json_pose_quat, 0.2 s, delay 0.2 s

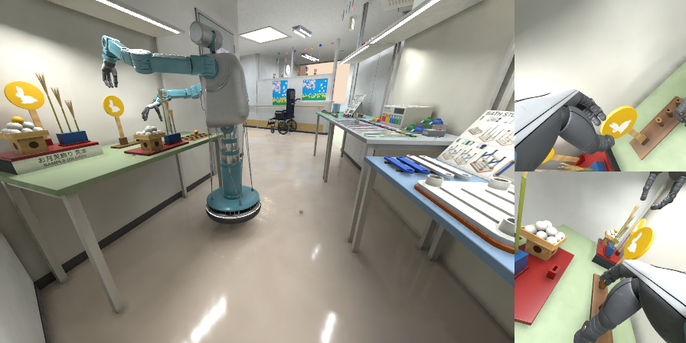R 549 -10 903, -6 23 -97, 57 80 15, 96, tips 15 -10 124, 21 104 125, 4 104 126. L 657 164 1123, -1 -1 -100, -92 39 1, 30, tips 15 -25 125, 21 -69 125, 4 -69 125. Base. Camera -214 1410 1036, 0 -93 -37, -100 0 -1
{"right": {"position": [0.549, -0.010, 0.903], "rotation": [0.066, -0.296, -0.947, -0.102], "gripper": 0.096, "thumb": [0.015, -0.010, 0.124], "index": [0.021, 0.104, 0.125], "middle": [0.004, 0.104, 0.126]}, "left": {"position": [0.657, 0.164, 1.123], "rotation": [0.006, 0.554, -0.832, -0.001], "gripper": 0.030, "thumb": [0.015, -0.025, 0.125], "index": [0.021, -0.069, 0.125], "middle": [0.004, -0.069, 0.125]}, "base": [0.000, 0.000, 0.000]}

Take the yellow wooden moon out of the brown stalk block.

{"right": {"position": [0.627, -0.043, 0.916], "rotation": [-0.004, -0.179, -0.980, -0.090], "thumb": [0.015, -0.010, 0.123]}, "left": {"position": [0.705, 0.141, 1.166], "rotation": [0.002, 0.586, -0.811, 0.001], "thumb": [0.015, -0.024, 0.124]}}
